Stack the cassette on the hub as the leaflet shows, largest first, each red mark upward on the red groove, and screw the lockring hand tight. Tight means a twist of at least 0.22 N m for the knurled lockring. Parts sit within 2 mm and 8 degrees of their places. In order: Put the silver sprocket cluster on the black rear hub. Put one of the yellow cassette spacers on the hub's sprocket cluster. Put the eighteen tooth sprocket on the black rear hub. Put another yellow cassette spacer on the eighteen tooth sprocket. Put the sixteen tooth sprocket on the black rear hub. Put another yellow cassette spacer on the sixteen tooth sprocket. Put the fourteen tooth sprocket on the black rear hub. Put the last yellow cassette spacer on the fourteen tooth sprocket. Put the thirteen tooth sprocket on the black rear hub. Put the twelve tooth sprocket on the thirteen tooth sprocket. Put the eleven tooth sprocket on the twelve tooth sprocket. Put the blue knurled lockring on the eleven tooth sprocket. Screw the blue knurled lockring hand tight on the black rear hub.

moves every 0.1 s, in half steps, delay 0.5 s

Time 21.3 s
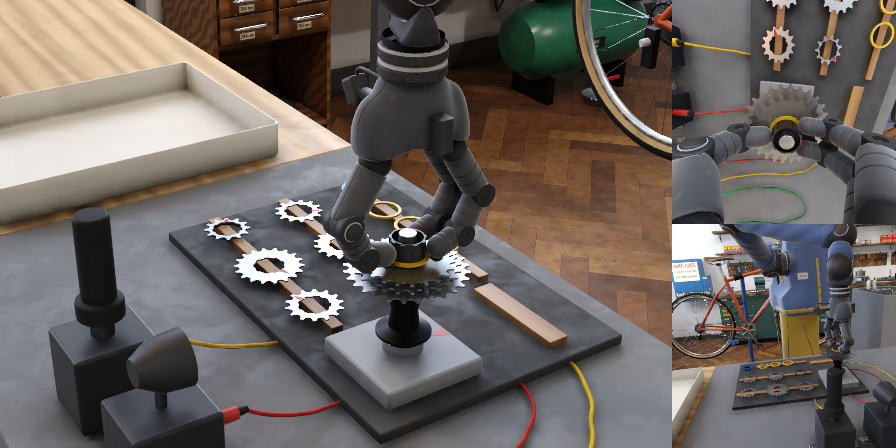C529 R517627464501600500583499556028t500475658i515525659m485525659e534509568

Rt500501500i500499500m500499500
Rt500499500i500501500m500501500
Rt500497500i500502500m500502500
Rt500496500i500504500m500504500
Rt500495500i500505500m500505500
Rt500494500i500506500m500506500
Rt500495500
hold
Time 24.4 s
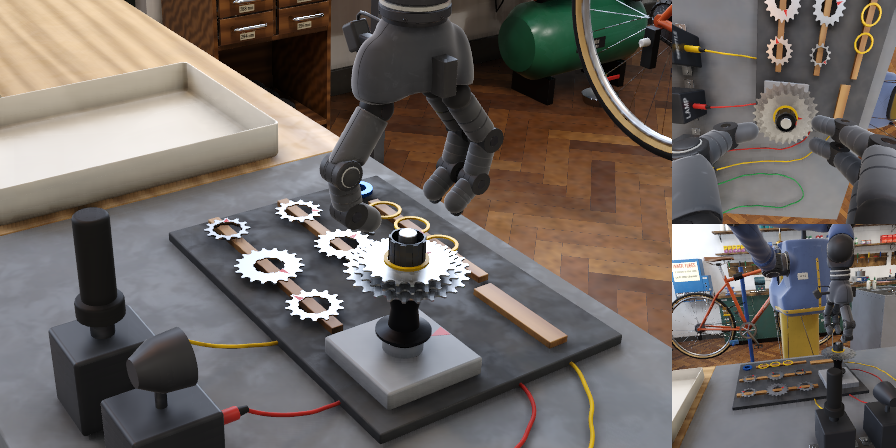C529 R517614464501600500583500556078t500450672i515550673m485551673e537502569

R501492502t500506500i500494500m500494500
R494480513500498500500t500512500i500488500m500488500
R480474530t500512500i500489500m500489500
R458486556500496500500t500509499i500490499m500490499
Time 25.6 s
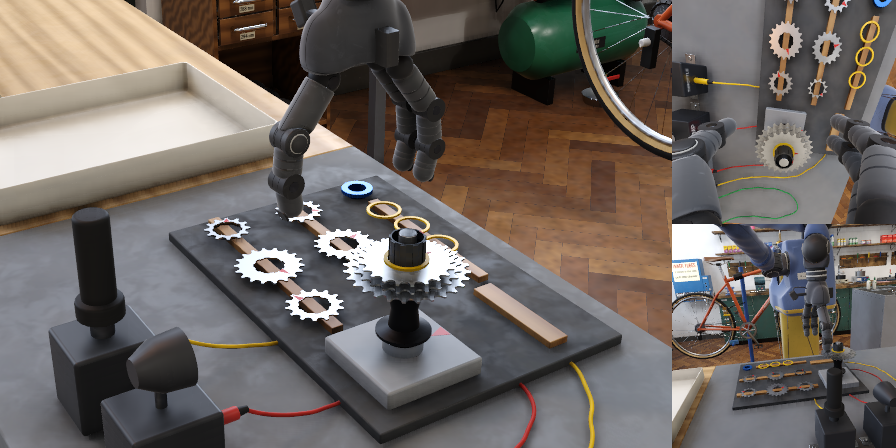C529 R504614481501600500580500560121t500426677i515569678m485569678e534501584

R480558531t500509500i500488500m500488500e481564521
R488542519499498502500t500510500i500495500m500495500e486552512
R495526511t500509500i500495500m500495500
R501508504t500511500
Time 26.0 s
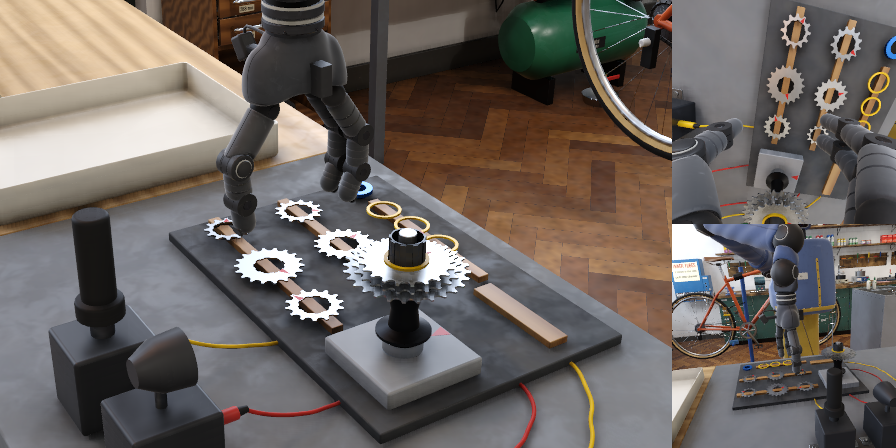C529 R490630499501600500576499565098t500435677i515555678m485555678e530509595

Rt500502500i500499500m500499500
Rt500505499i500494499m500494499
R502498501t500505500i500499500m500499500
Rt500505500
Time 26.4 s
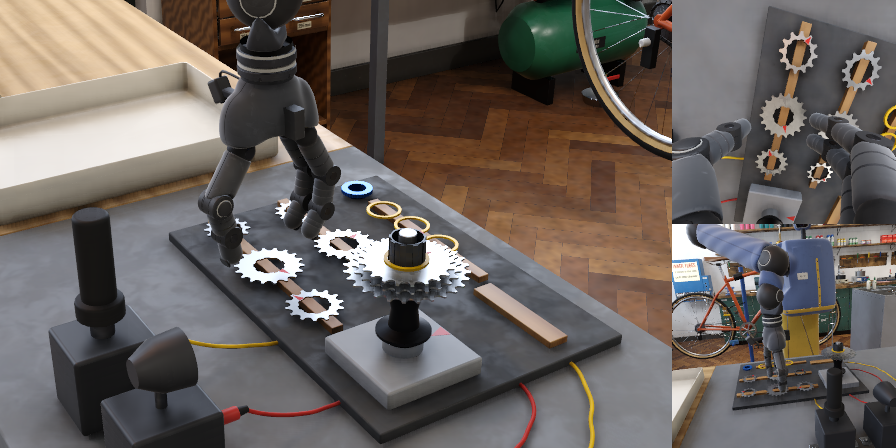C529 R484644507501600500574500567074t500446677i515542678m485542678e526520601

Ri500499500m500499500
R504506499t500502500i500501500m500501500
R504522499
R502524501
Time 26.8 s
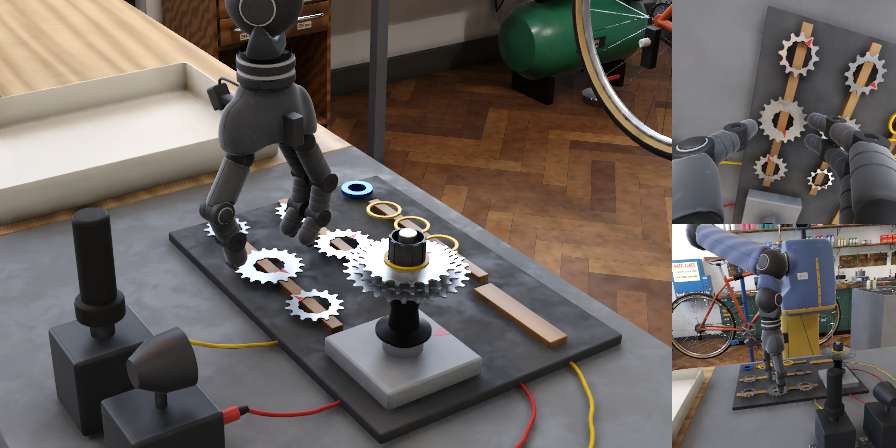C529 R484645508500600500574500568063t500453677i515539678m485539678e526521602

R502516501
R504504499500500500500
hold
hold
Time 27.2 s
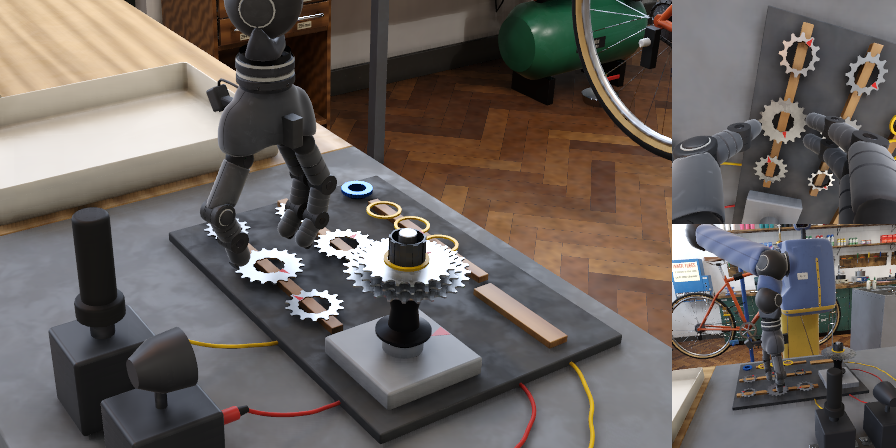C529 R484646508500600500574500568057t500459677i515538678m485538678e526521602

Rt500502500i500498500m500499500
Rt500505500i500495500m500495500
hold
Rt500505500i500495500
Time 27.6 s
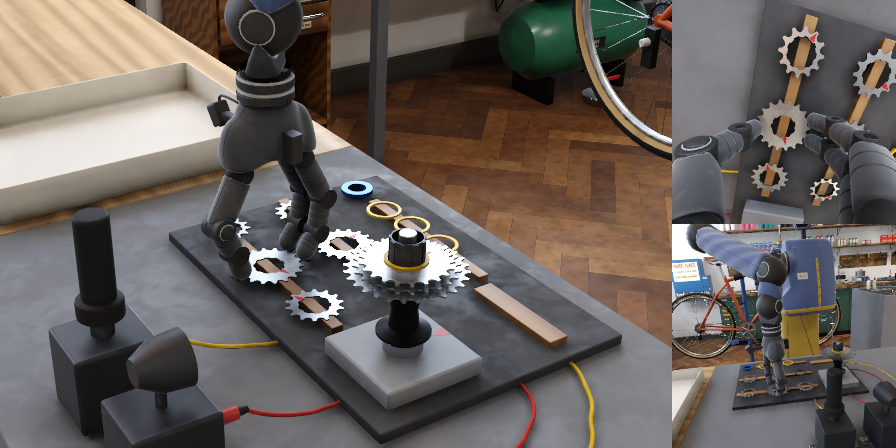C529 R484650508500600500574500568057t500460677i515539678m485539678e526524601

R502500499t500505500i500495500m500495500
R502496501t500501500i500499500m500499500
R504494501t500505499i500495499m500496499
R504486501t500509497i500492498m500493498
R504474499t500513497i500490498m500490498
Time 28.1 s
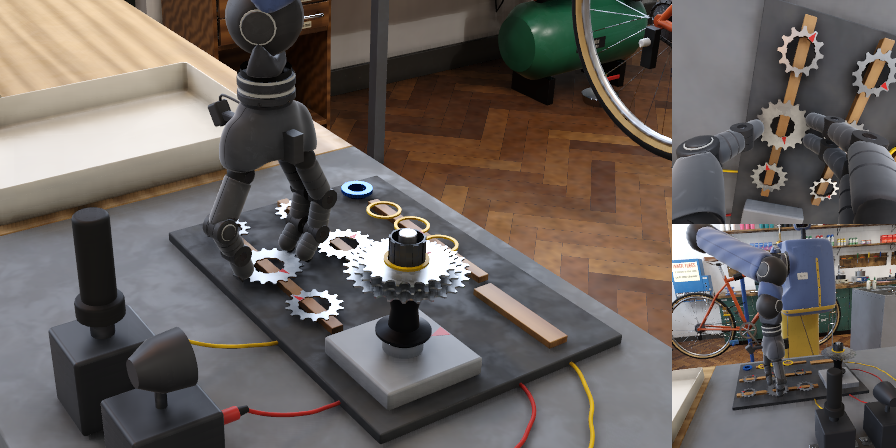C529 R484650508500600500574500568053t500462677i515537678m485537678e526524601

R504462499
R502456499
R502468499
hold
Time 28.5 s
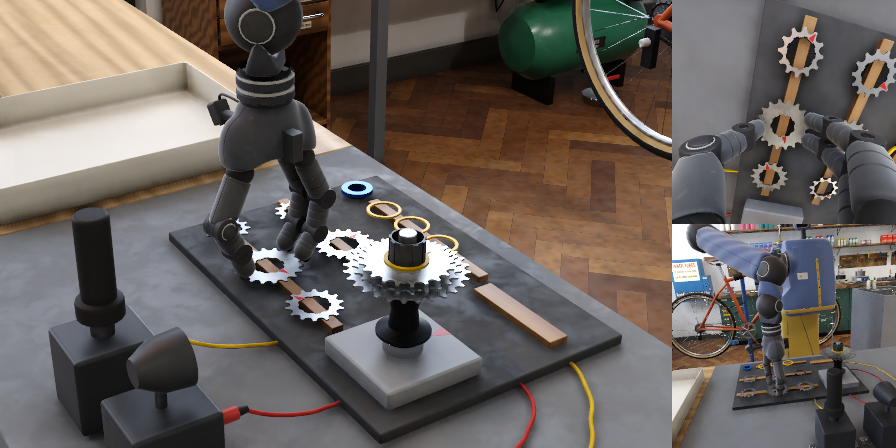C529 R484649508500600500574500568049t500464677i515535678m485535678e526523601

R502496501
hold
hold
hold
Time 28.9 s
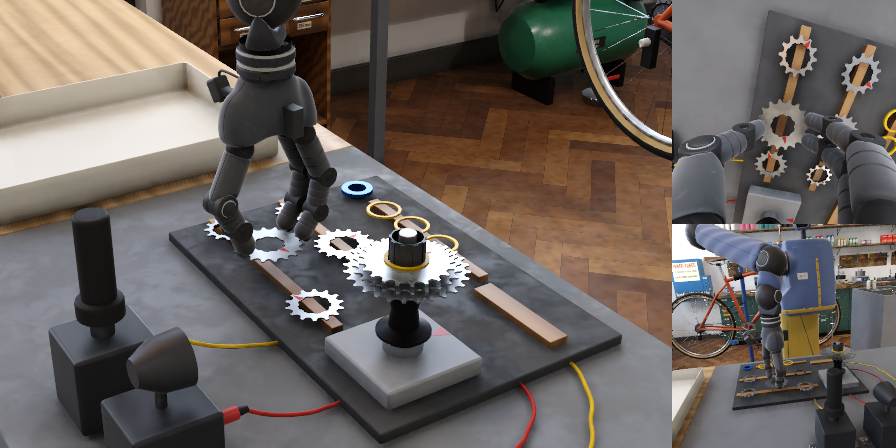C529 R484642508500600499574500568048t500465677i515535678m485535678e526520602

hold
R504494499
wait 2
R506476495500488500500
R512450489500474500500e509468486
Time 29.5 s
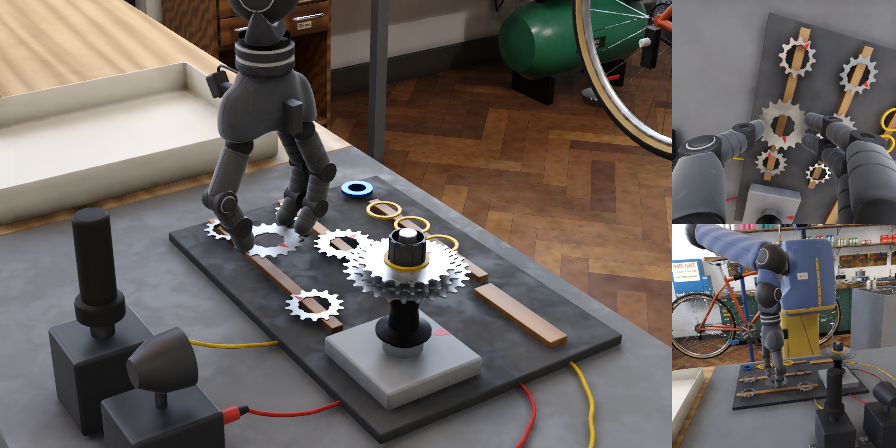C529 R484642508500600500574500568048t500465677i515535678m485535678e526520602

R525424472500458500500
R539410455500442500500
R553408435502434501500
R561418423502432501500
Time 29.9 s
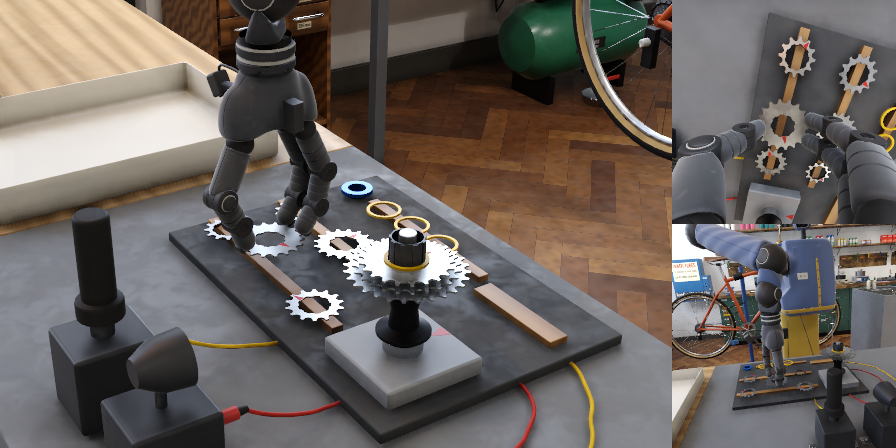C529 R484641508500600500573500568048t500465677i515535678m485535678e526519602

R571432413500432500500e527448427
R574446410501432498500
R576462408501434498500
R574478410500438500500
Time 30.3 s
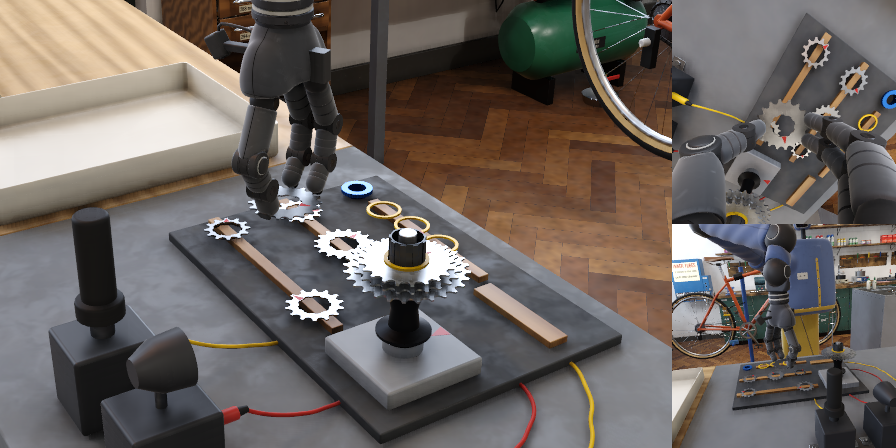C529 R490625500500600500544500590048t500465677i515535678m485535678e530509599

R563500425498454499500
R549516444498470499500
R526526470500486500500e502514465
R512526489e498516480
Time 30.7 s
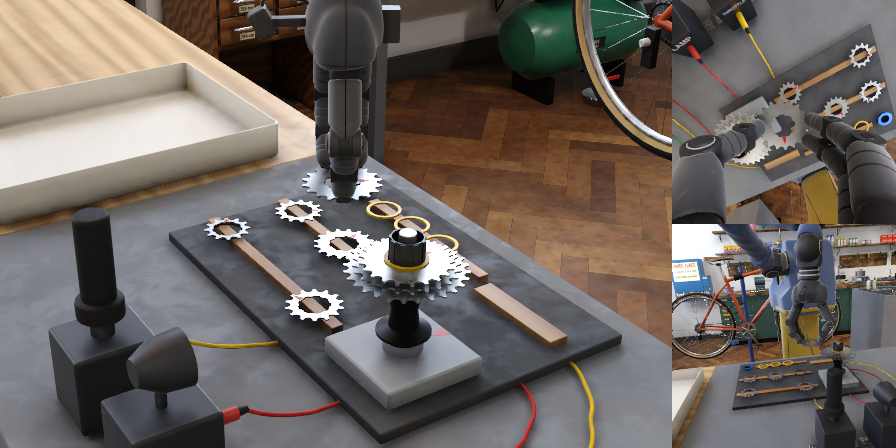C529 R505611481500600501492499600048t500465677i515535678m485535678e536496584

R504518499e494516494
R504508501e494514498
R504502499498500499500e496510499
R504502499
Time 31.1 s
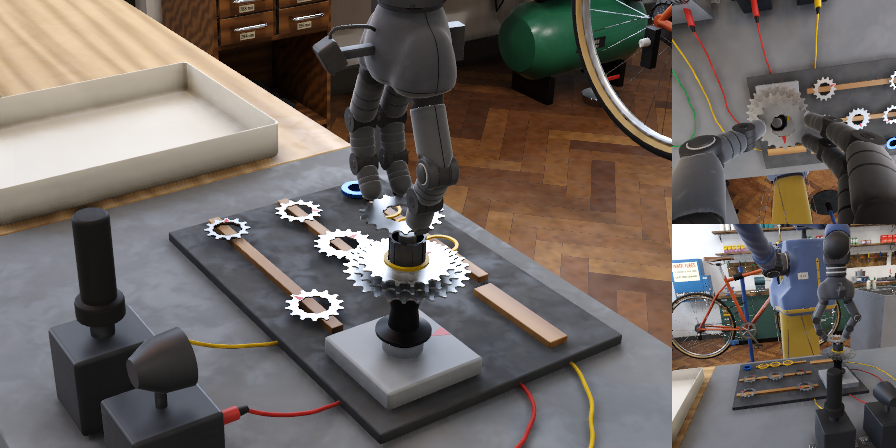C529 R517613466500600501462499592048t500465677i515535678m485535678e540494570

hold
hold
R505500497
R505500497500502500500
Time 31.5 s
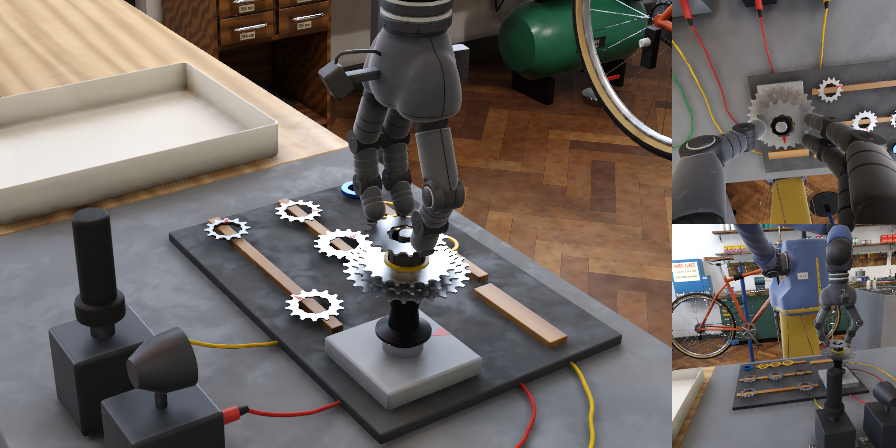C529 R517616465500600500462500592048t500465677i515535678m485535678e540495568

R505500497
hold
hold
R504506501
R504516501
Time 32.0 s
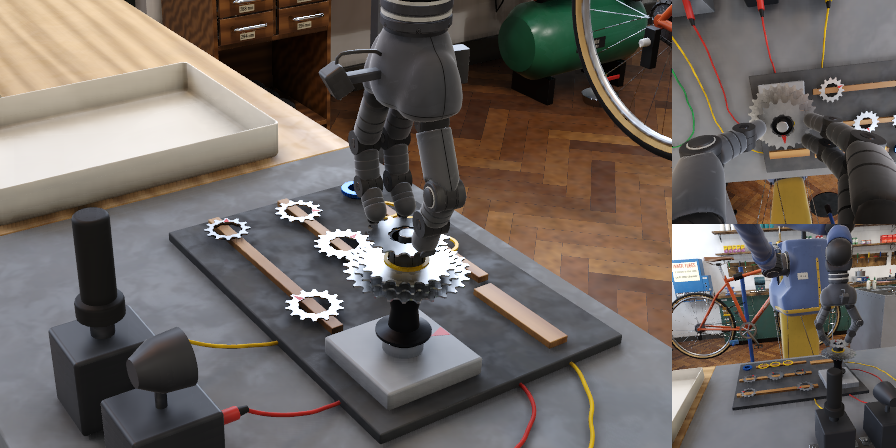C529 R518617465500600500462500592048t500465677i515535678m485535678e540495568

R502520501
R502518501
R504510501
R504502501
hold
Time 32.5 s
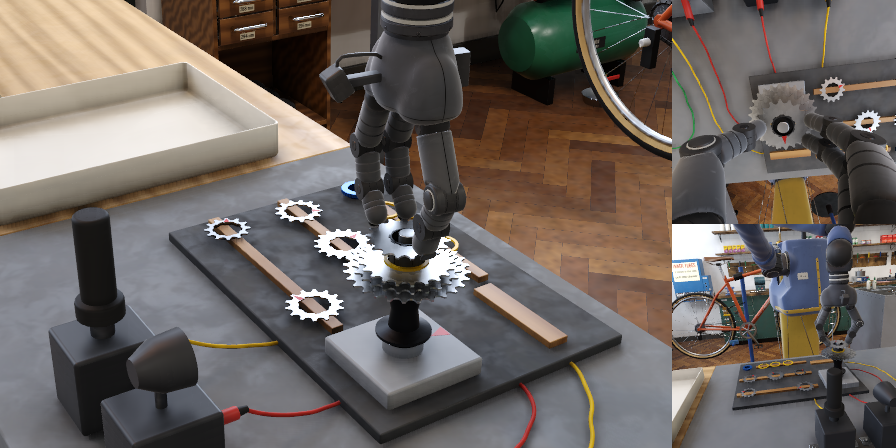C529 R518618465500600500462500593048t500465677i515535678m485535678e540496568

hold
Rt500508498i500494499m500494499
Rt500495503i500505502m500505502
Rt500468506i500526504m500526504
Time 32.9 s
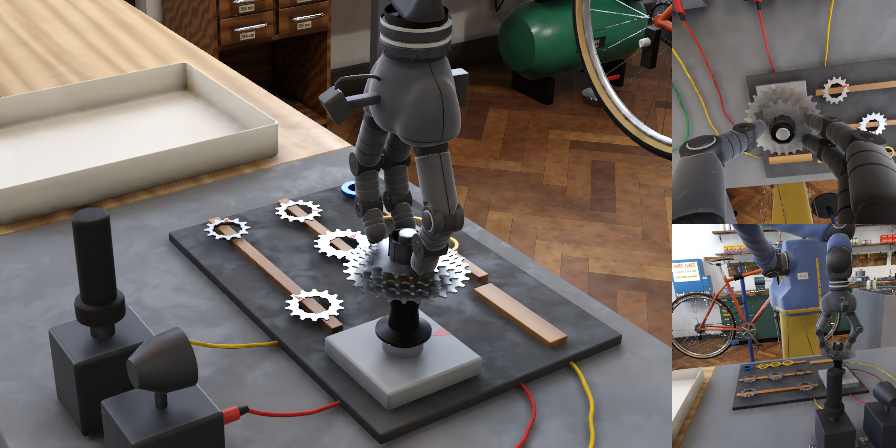C529 R518622465500600500462500593048t500465677i515535678m485535678e539499567

Rt500449502i500543504m500543504
R502502499t500454498i500545499m500546498
Rt500473494i500530495m500530495
Rt500488496i500516495m500516495
Rt500496498
Rt500497499i500503499m500503499
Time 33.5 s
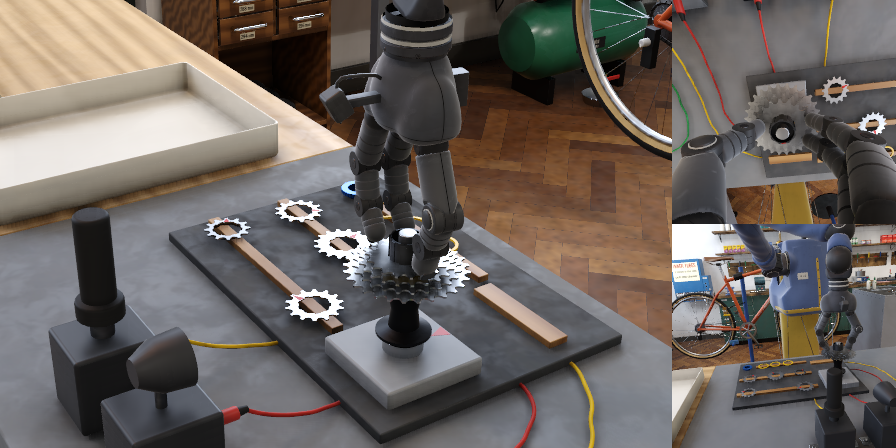C529 R518622465500600500462500593063t500457680i515542681m485543681e539498567

R504486501t500507500i500492500m500492500
R504468501t500512500i500488500m500488500
R507448512500502500500i500489500m500489500
R511432533502508501500t500508499i500490499m500489499
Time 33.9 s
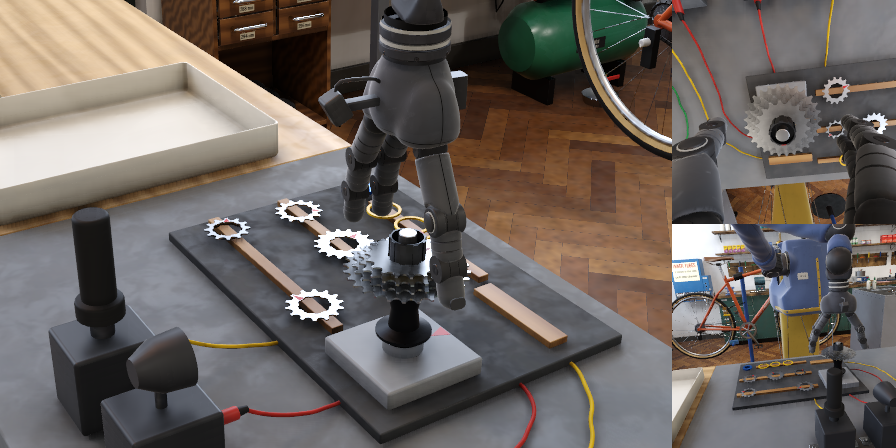C529 R518622465500600500462500593152t500410678i515588679m485588679e539499567

R519440562502520501500t500506499i500489499m500489499
R528464594500534500500t500506500i500489500m500489500e488486593
R529494611501548498500t500507500i500488500m500488500e481506609
R530514614501558498500t500507500i500488500m500487500e477524610
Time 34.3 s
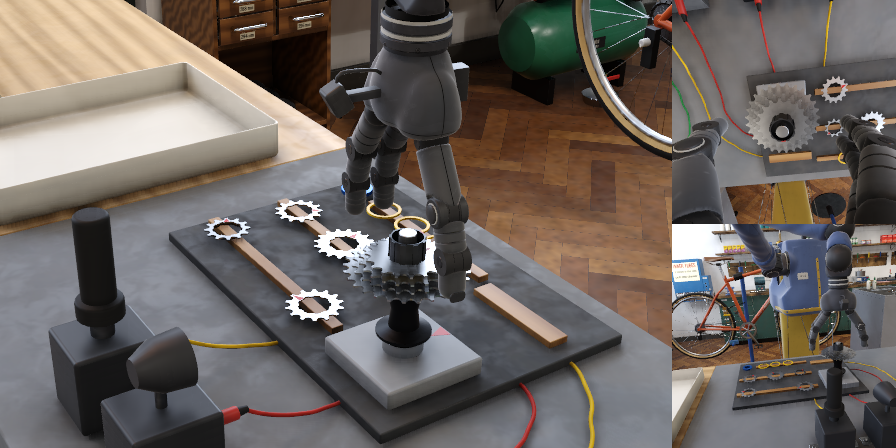C529 R518619465500600500462500593144t500416678i515582679m485582679e539497568

R532534608502564499500t500508500i500488500m500488500e477538602
R531550604502566499500t500508500i500488500m500488500e478546594
R526566592502564499500t500509500i500488498m500488497e479554581
R524580578502562499500t500509500i500488493m500488492e479560569
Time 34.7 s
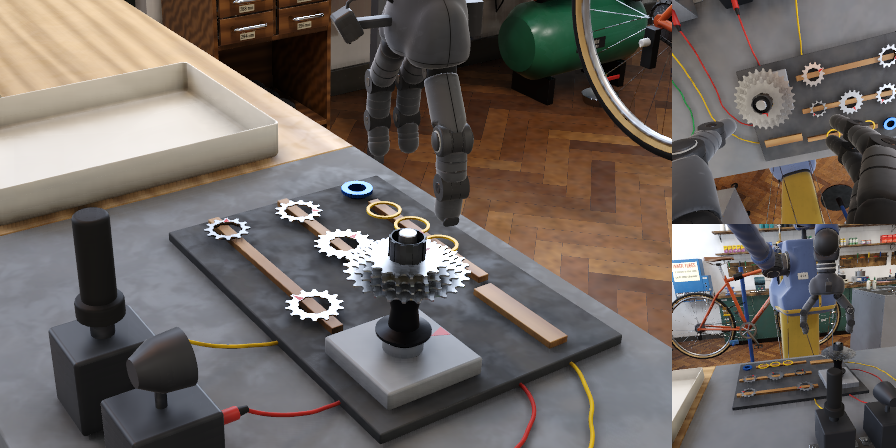C529 R521608479500600500477500597120t500426677i515568678m485568678e539491583

R522592565502562499500t500510500i500488487m500487486e478568550
R515592546500562500500t500510500i500488485m500489486e480568530
R512586529500556500500t500510498i500496492m500496492e482562518
R507572517500546500500t500511491i500496495m500497496e486550506
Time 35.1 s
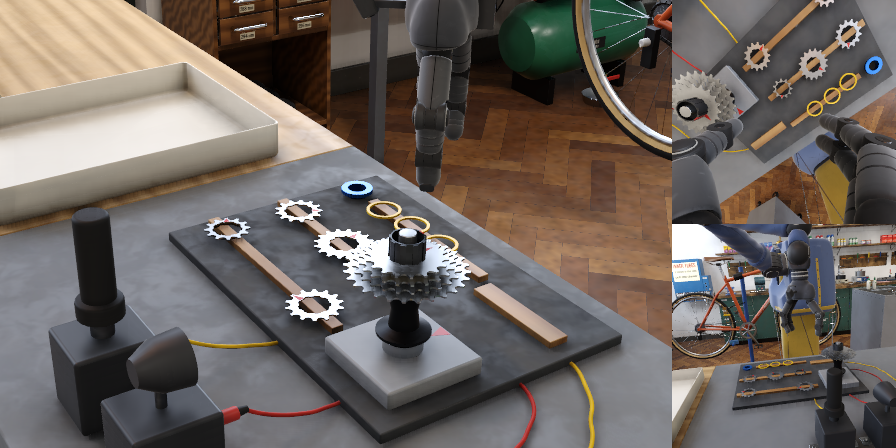C529 R527615503500600499524501597096t500435677i515554678m485553678e534498607

R506556508500530500500t500512485
R506540502500514500500t500512485
R502520501t500508496i500498499m500498499
R502506501t500497503i500500499m500500499
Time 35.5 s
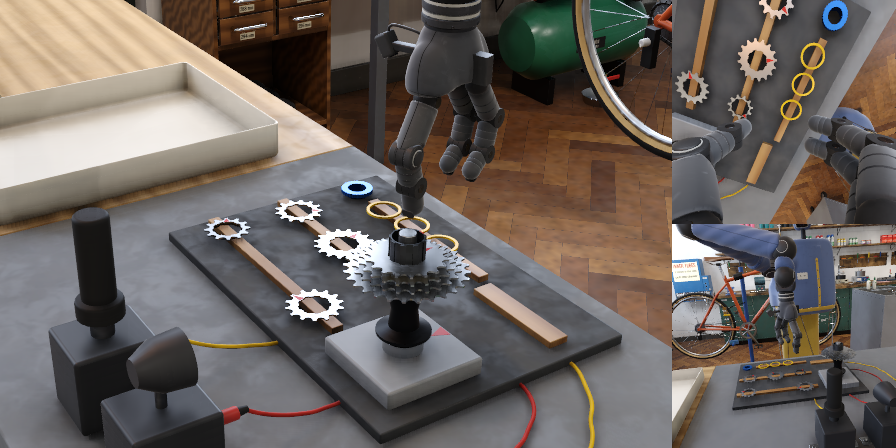C529 R531635517500600500566500575067t500447677i515537665m485536664e530511618

Rt500499499
Rt500501499i500498499m500498499
Rt500508497i500494498m500494498
Rt500502497i500500501m500500501
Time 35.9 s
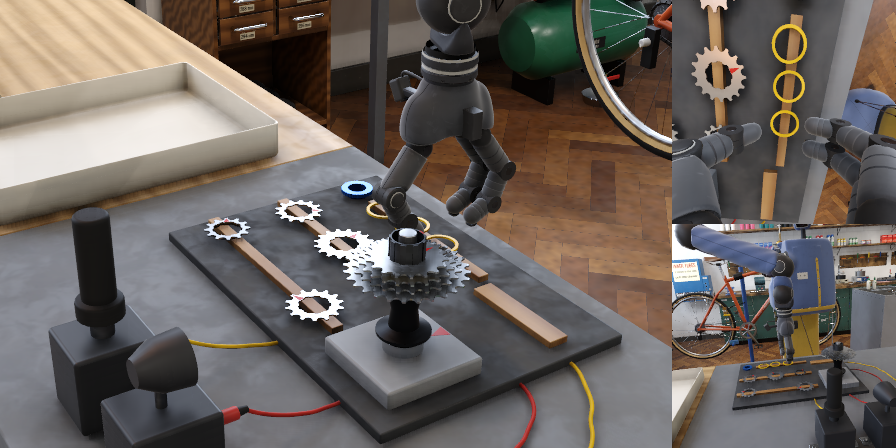C529 R532649520500600500583500556048t500463663i515533661m485533661e527519618

R502496499500502500500i500502501m500502501
hold
R502498499
Ri500501500
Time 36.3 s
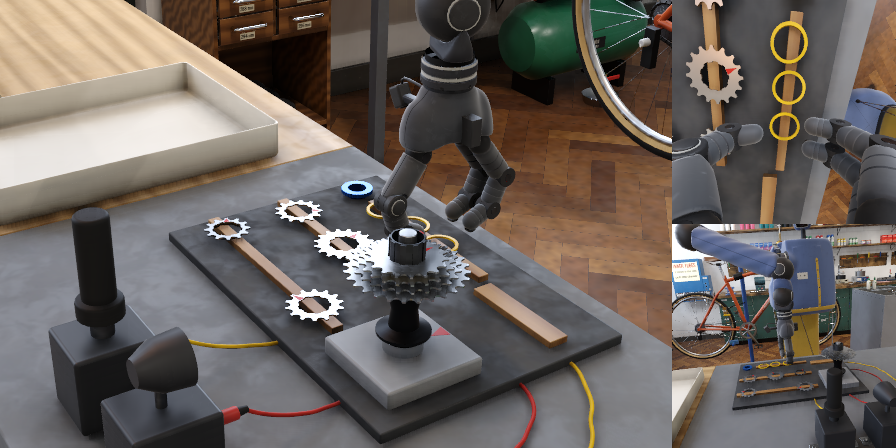C529 R531650520500600500582500557046t500464662i515533660m485533660e527520618

hold
hold
R502510501
R502524501
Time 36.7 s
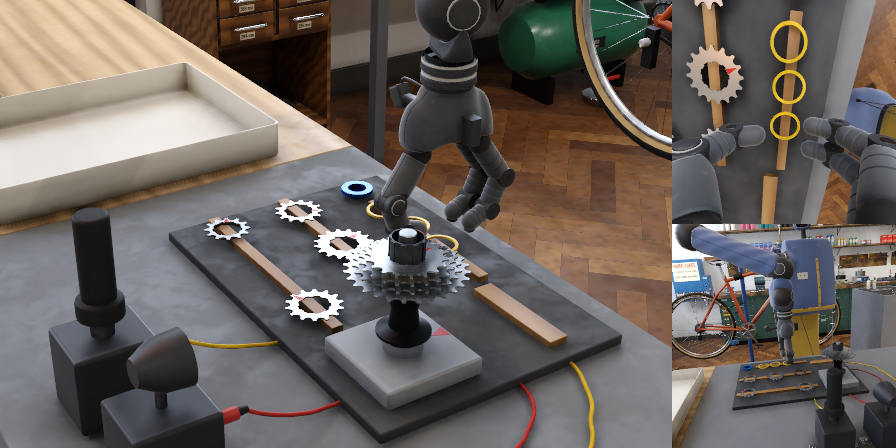C529 R531650520501600500583500556044t500466659i515532660m485532660e527520618

R504524499
R504514499
hold
R502498501
hold
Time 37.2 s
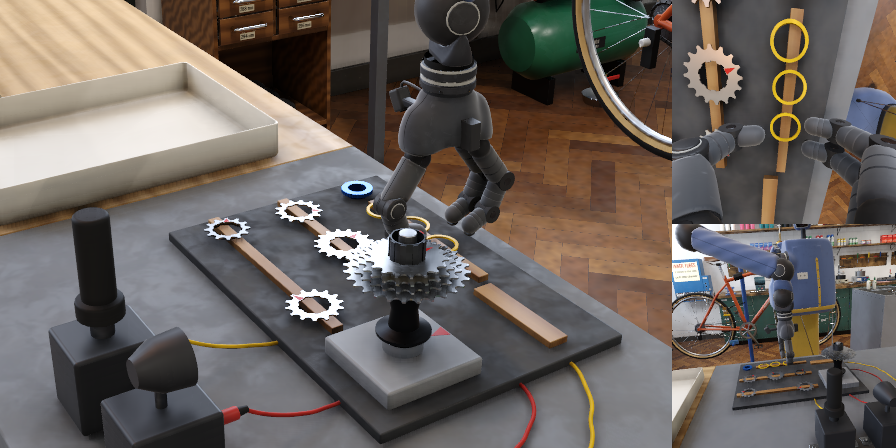C529 R531652520501600500583499556044t500466659i515533660m485533660e527521618

hold
Rt500506500i500496500m500496500
Rt500512500i500488500m500488500
Rt500505500i500496500m500496500
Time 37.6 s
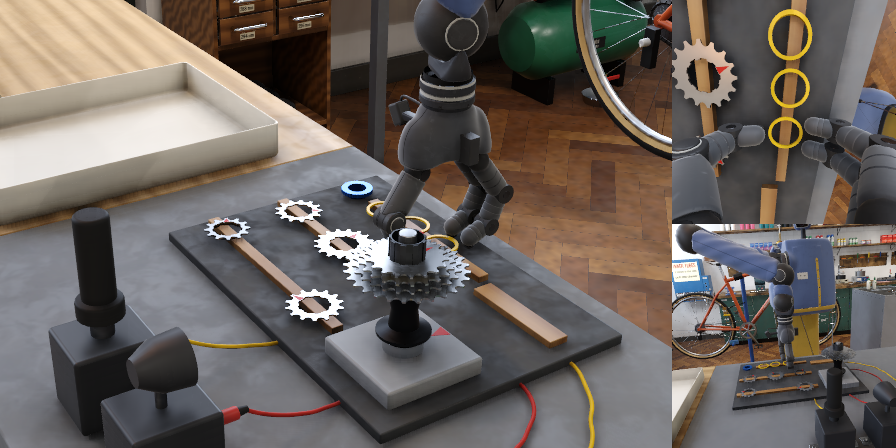C529 R531655520501600500583500556044t500466659i515533660m485533660e526523617

Rt500501499
Rt500501498i500501499m500500499
R504496499t500502499i500499499m500499499
R504492499t500503499i500498499m500498499
R502490499t500501501i500497501m500497501
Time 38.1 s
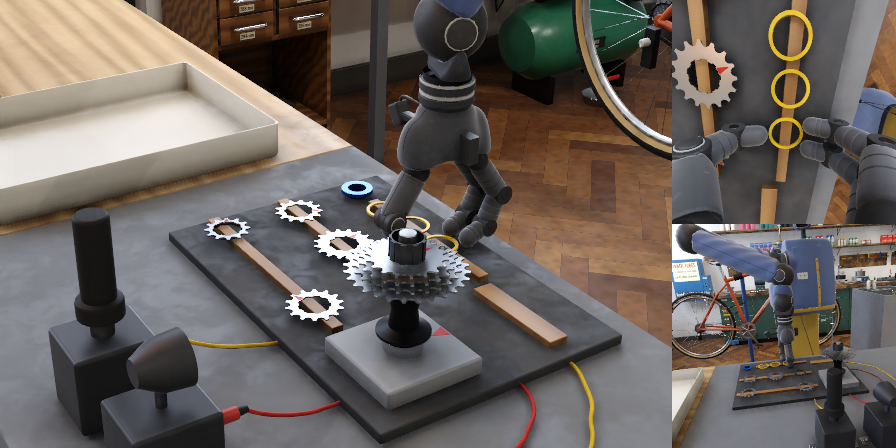C529 R531655520501600500583500556035t500471659i515529660m485528660e526523617

R502488501t500503501i500496501m500496501
R502482501t500498501i500501501m500499501
R502474499t500500499i500500499m500500499e504486501
R502464499t500502498i500499498m500499498
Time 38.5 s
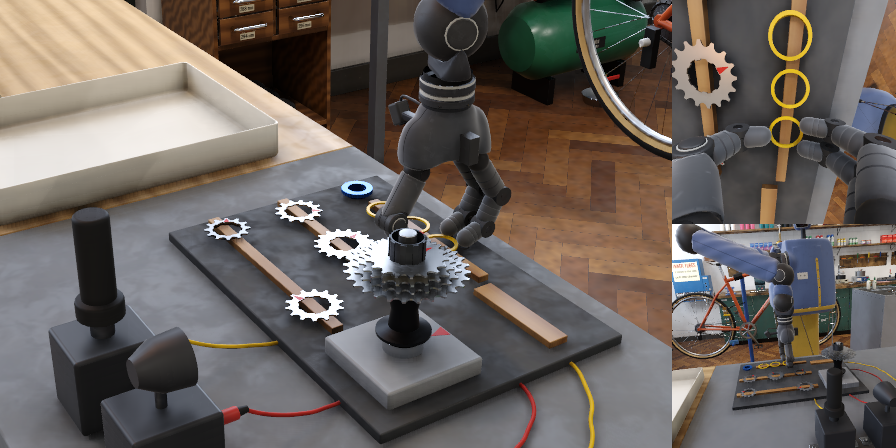C529 R531655520501600500583500556031t500474658i515527660m485527660e526523617

R502460499i500498499m500499499
R502472501t500503499i500497499m500498499
R504490501
hold
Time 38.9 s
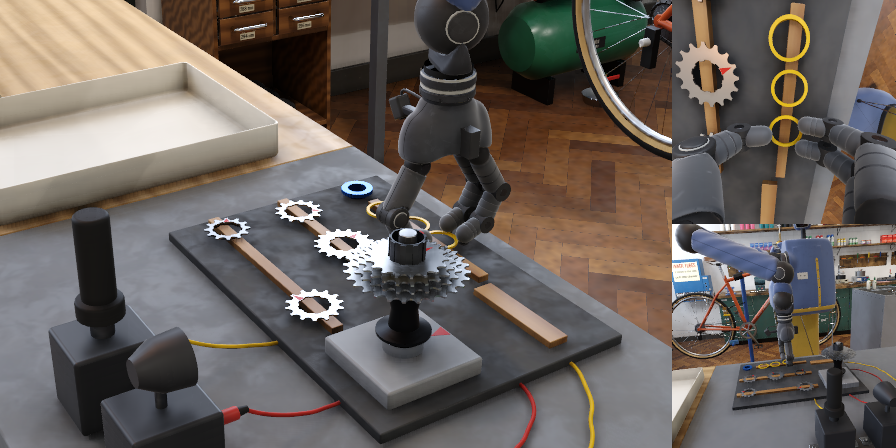C529 R531653520501600500583500556028t500474659i515525661m485525661e527522618

hold
R502480494
R500458487
R496436472e507470483
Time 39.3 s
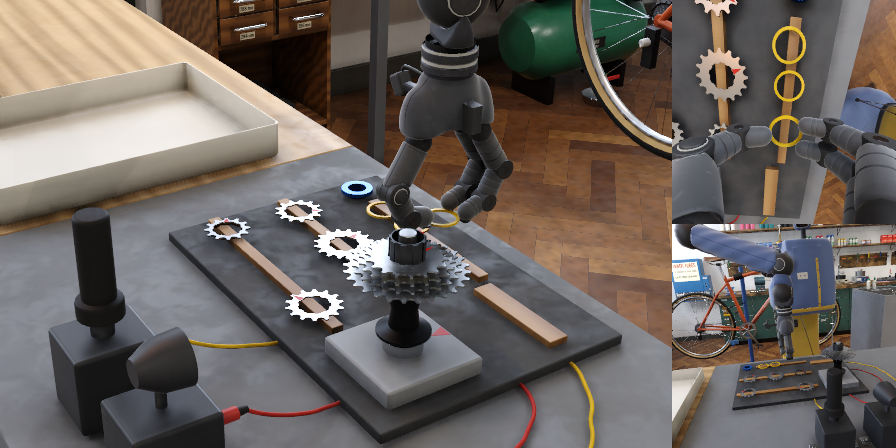C529 R531646520500600500583500556028t500475658i515525660m485525660e528518619

R491422455e510458467
R486420435e509458449
R483422418
R479432406
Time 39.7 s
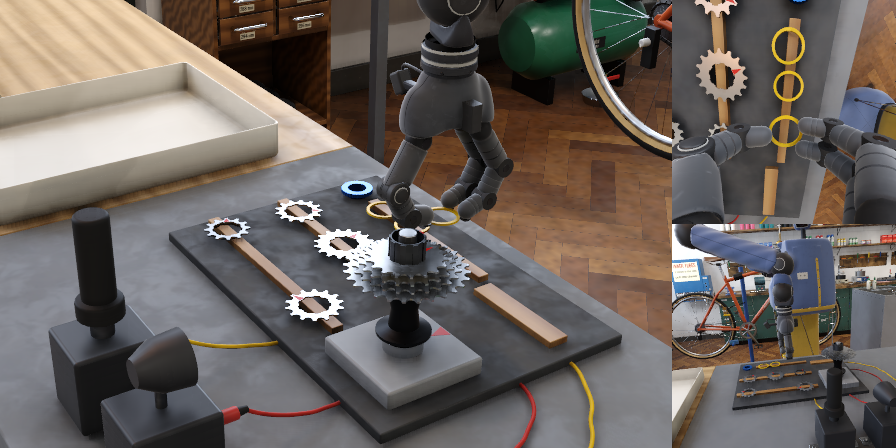C529 R531645519501600500583500556028t500475658i515525660m485525660e528517619

R477444403
R477456397e513476404
R476464394e515484396
R477478397e514498400
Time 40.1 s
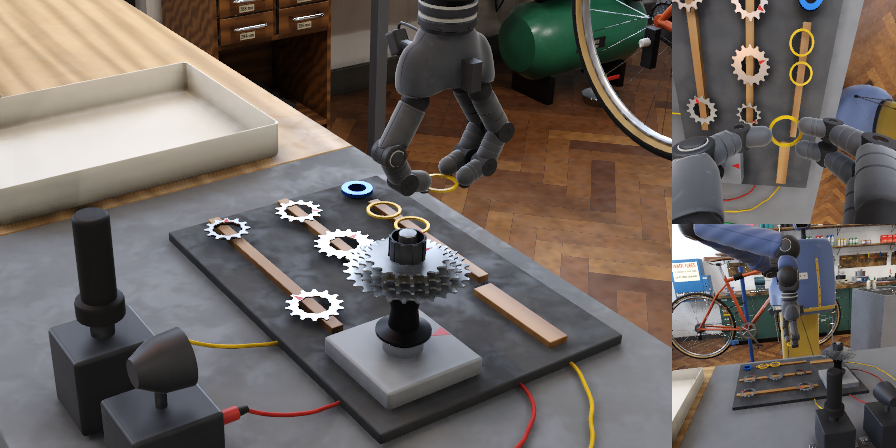C529 R529630510501600500583500556028t500475658i515525660m485525660e530509612

R480494408
R484508428
R489520446
R494526471
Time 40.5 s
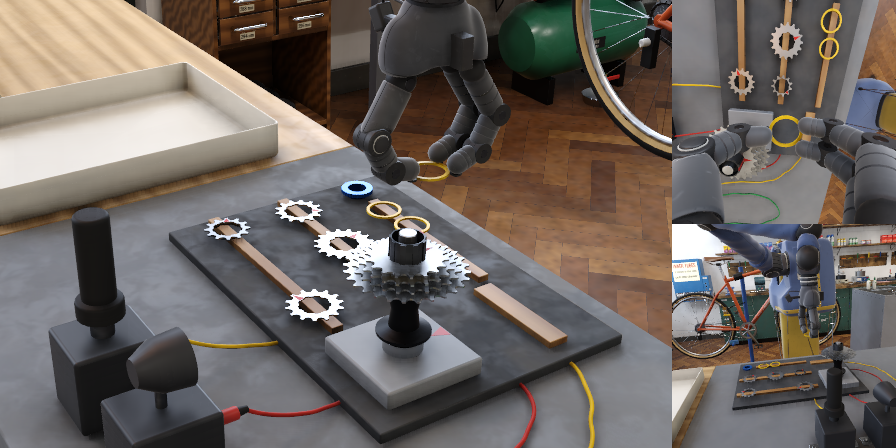C529 R523617488501600500583499556028t500475658i515525660m485525660e533502593

R500524492
R504514499
R504504499
R504502499
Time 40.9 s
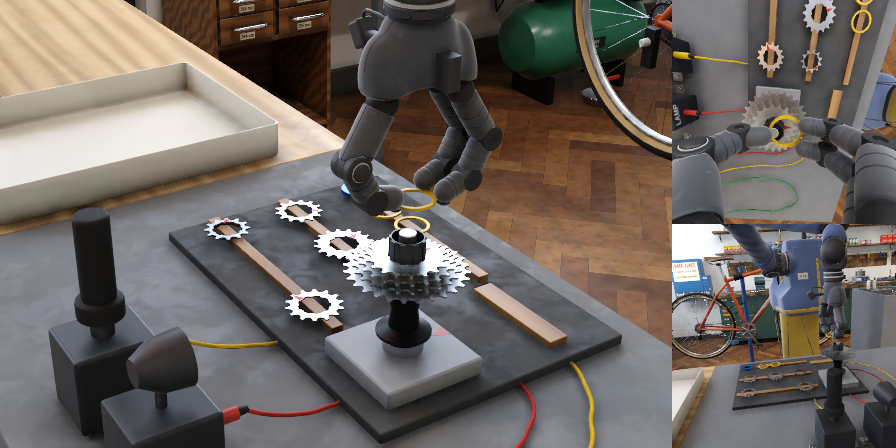C529 R519616468501600501583498556028t500475658i515525660m485525660e536502572

hold
R502500501
R502500501
hold
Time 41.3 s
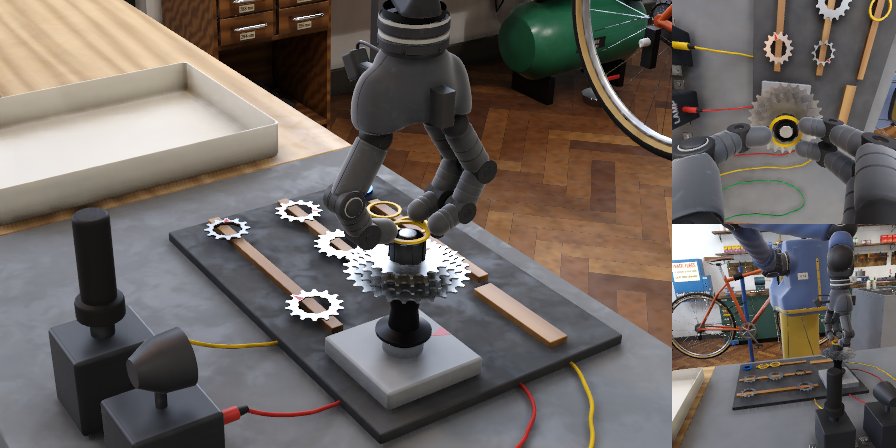C529 R517621464501600500583499556028t500475658i515525660m485525659e536506568

hold
R504506499
R504512499
R502516501
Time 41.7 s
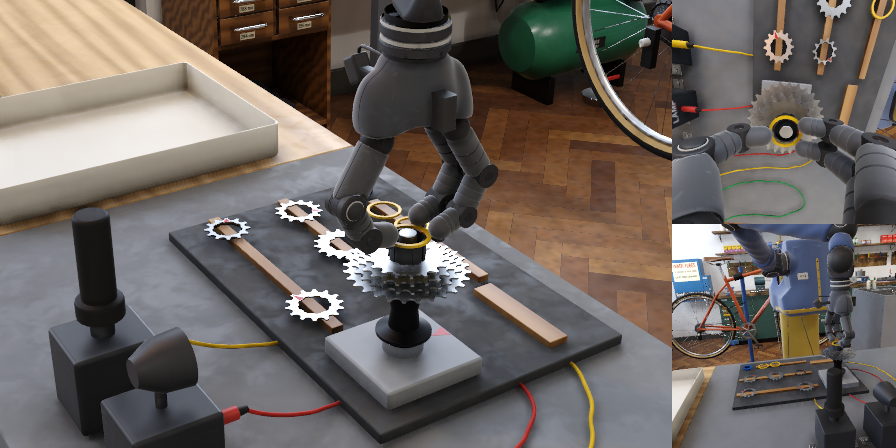C529 R517622464501600500583500556028t500475658i515525660m485525660e535506568

R502514501
R504508499
R504502499
hold
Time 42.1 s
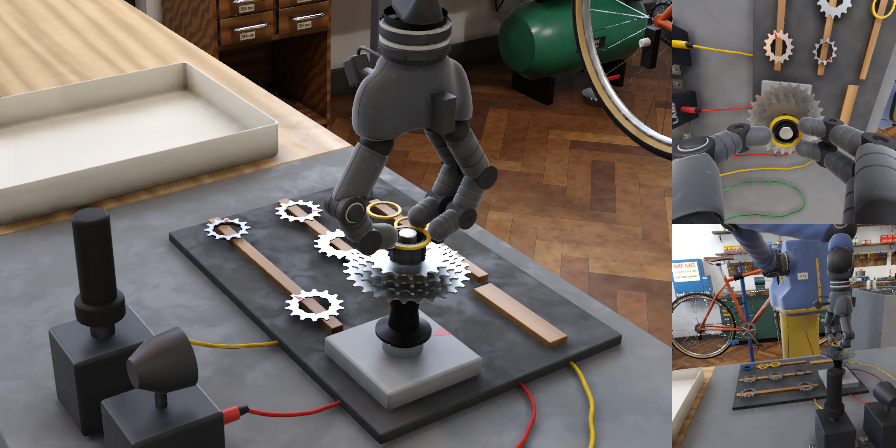C529 R518622464501600500583500556028t500475658i515525660m485525659e535507568

hold
Rt500502499i500498500m500499500
Rt500501500i500499500
Rt500499500i500501500m500501500
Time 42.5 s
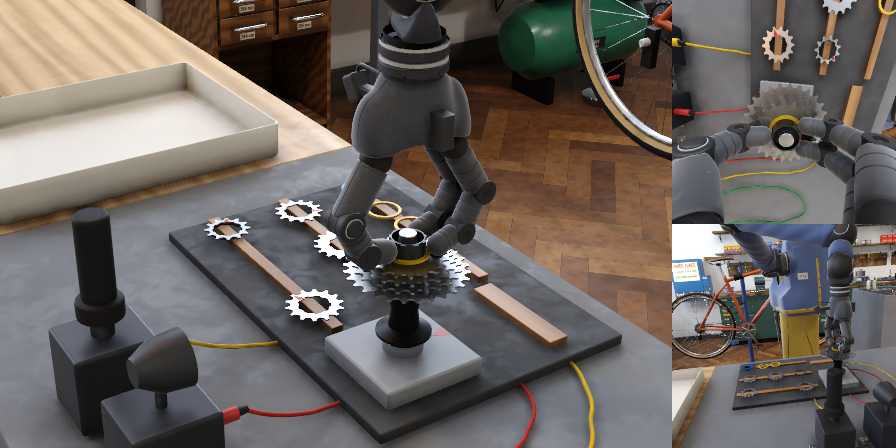C529 R517626464501600500583499556028t500475658i515525660m485525659e534509568

Rt500497500i500502500m500502500
Rt500496500i500504500m500504500
Rt500495500i500505500m500505500
Rt500493500i500506500m500506500
Rm500505500
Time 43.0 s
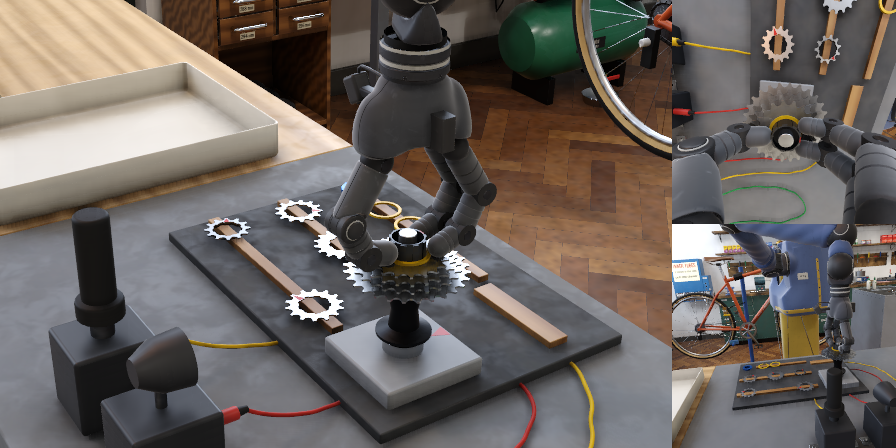C529 R518626464501600500583500556028t500475658i515525660m485525660e534509568

hold
hold
R502496501
R502490501
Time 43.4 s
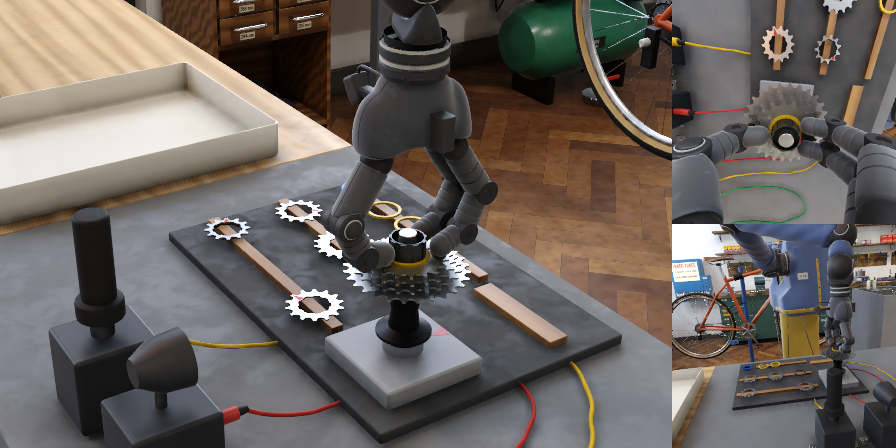C529 R518626464501600500583500556035t500471658i515529660m485528660e534509568

R502478499
R504458499e509476499
R504444499e511470499
R504448501
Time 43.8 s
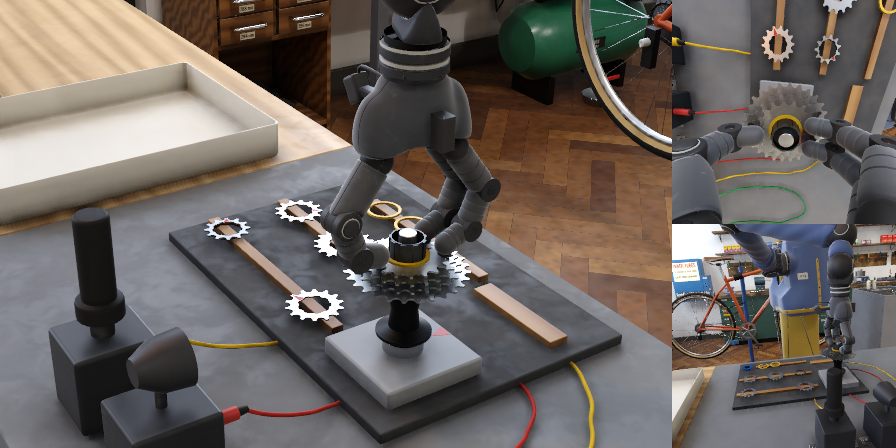C529 R518626464501600500583500556045t500465658i515533660m485533660e534509568

R502464501
R502482499
R502494499
hold
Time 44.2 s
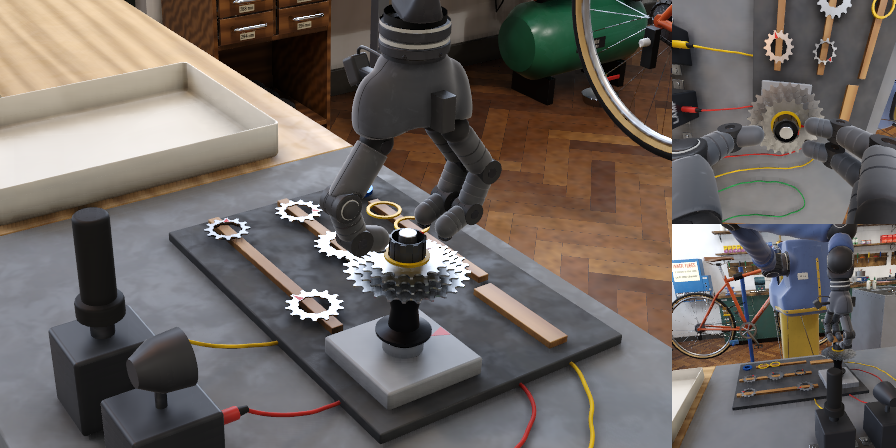C529 R517620464501600500583500556045t500465658i515533660m485533660e535506568

hold
hold
hold
hold
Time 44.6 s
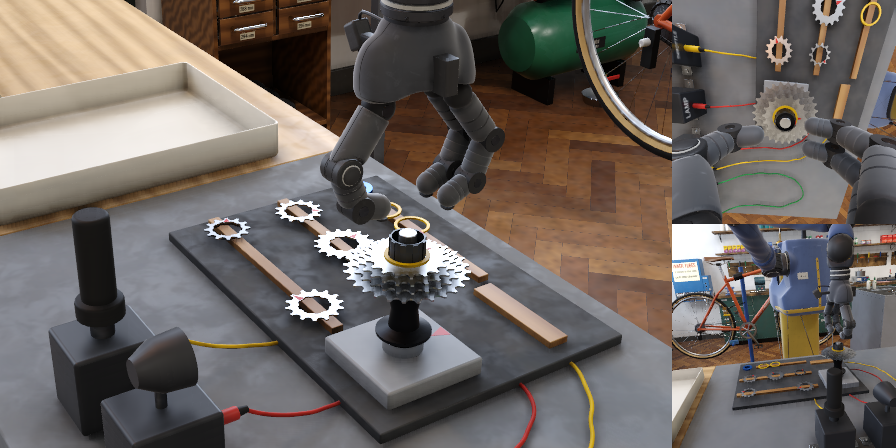C529 R518614464501600500583500556045t500465658i515533660m485533660e537501569

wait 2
Rt500498503i500503503m500503503
R504496501t500490511i500515512m500515512
Rt500466520i500535519m500535519
Rt500457516i500542515m500542515
Rt500461506i500535506m500535506
hold
Rt500487498i500511499m500511499
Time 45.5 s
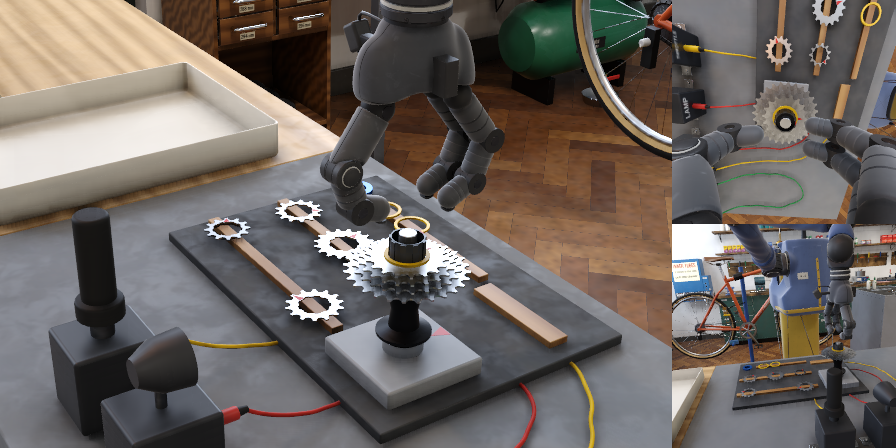C529 R518614464501600500583500556049t500464660i515535662m485535662e537501569

Ri500507499m500507499
Ri500504499m500504499
R504494501t500504500i500496500m500496500
R501484509t500512500i500488500m500488500
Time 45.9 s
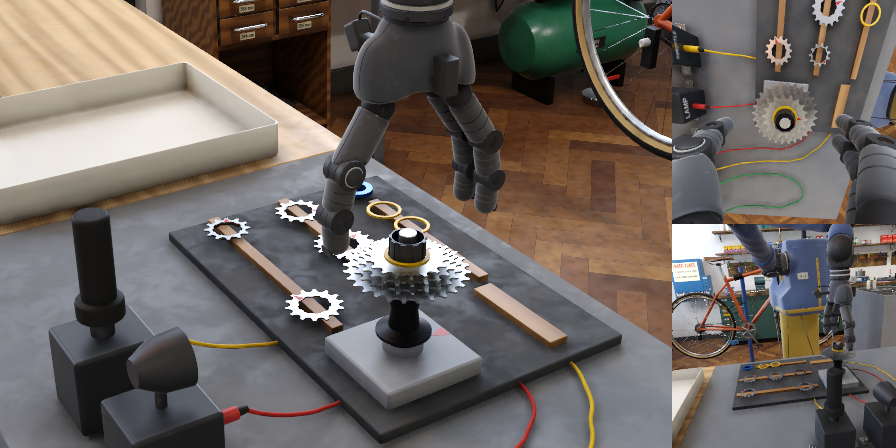C529 R518614464501600500583500556142t500417678i515582679m485582679e537501569

R497474522i500489500m500489500
R491480551t500510499i500490499m500490499
R486494581500498500500t500507499i500490499m500490499
R481514597t500506500i500489500m500489500
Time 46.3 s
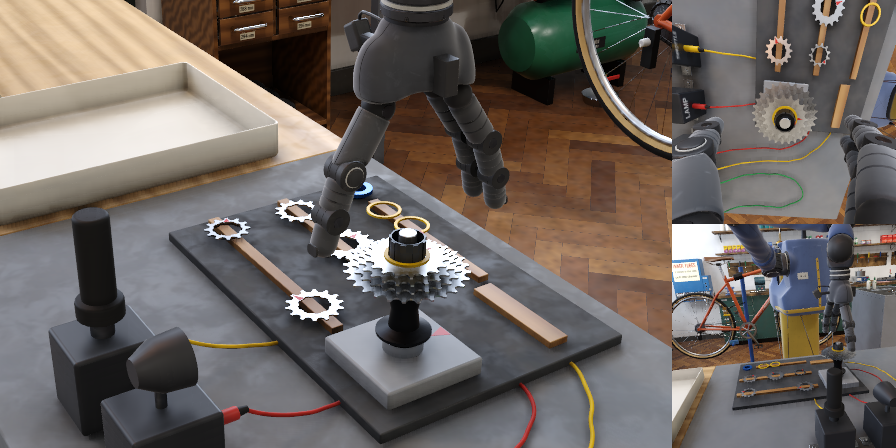C529 R518614464501600500583500556152t500408677i515590678m485590678e537501569

R479530602t500506500i500488500m500488500e482518586
R479542602t500507500i500488500m500488500e484522587
R483548597t500508500i500488500m500488500e485530583
R484558593t500508500i500488500m500488500e485538577
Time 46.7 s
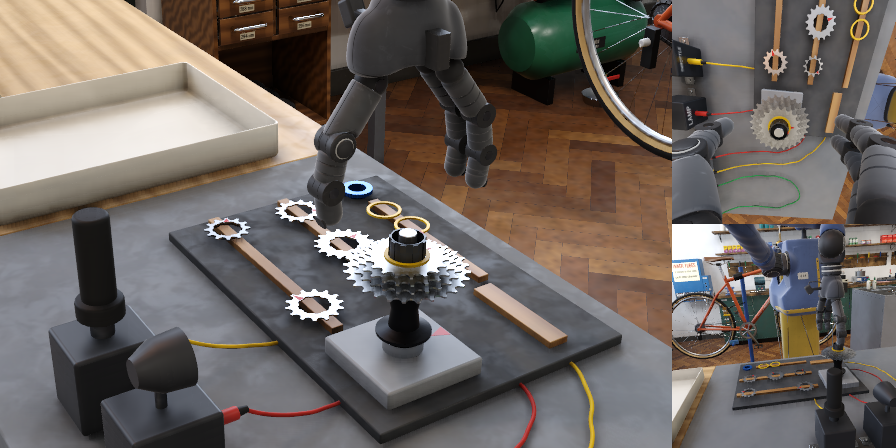C529 R516611473500600500583500556130t500423677i515575678m485575678e536500576

R484564587t500508500i500488500m500488500e487542571
R485566577t500509500i500488500m500488500e488542559
R489566562500498500500t500509500i500488500m500488500e490540547
R492560546t500510500i500488500m500488500
